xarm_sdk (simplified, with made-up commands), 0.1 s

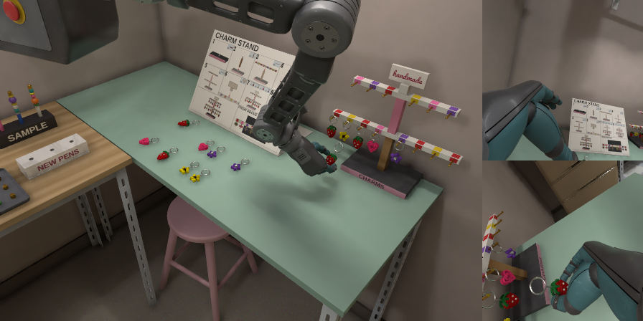R 312 -578 83, 81 -33 -49, -57 -67 -48, 15, tips 15 26 124, 15 68 125, 7 45 63, -10 43 56. L 242 254 328, 15 -84 -52, -92 7 -38, 96, tips 15 12 123, 21 -106 124, 4 -106 125, -13 -107 122. Base. Camera -551 -703 724, 72 33 -61, 41 -91 0
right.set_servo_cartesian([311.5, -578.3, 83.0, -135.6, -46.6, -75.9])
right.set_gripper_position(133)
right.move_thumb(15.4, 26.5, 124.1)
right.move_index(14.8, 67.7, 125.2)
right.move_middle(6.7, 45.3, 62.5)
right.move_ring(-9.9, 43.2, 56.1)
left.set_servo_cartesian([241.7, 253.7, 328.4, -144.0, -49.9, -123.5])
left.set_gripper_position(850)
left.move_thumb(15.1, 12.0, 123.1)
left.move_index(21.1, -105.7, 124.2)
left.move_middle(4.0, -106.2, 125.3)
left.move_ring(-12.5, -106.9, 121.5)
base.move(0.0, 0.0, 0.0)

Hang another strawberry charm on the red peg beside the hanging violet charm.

right.set_servo_cartesian([314.0, -638.1, 84.9, -125.6, -52.3, -82.5])
right.set_gripper_position(0)
right.move_thumb(15.9, 39.4, 121.0)
right.move_index(16.7, 54.9, 122.1)
right.move_middle(6.7, 45.4, 62.5)
right.move_ring(-9.8, 43.3, 56.1)
left.set_servo_cartesian([241.9, 253.8, 328.4, -144.0, -49.9, -123.5])
base.move(-0.1, 0.0, 0.0)
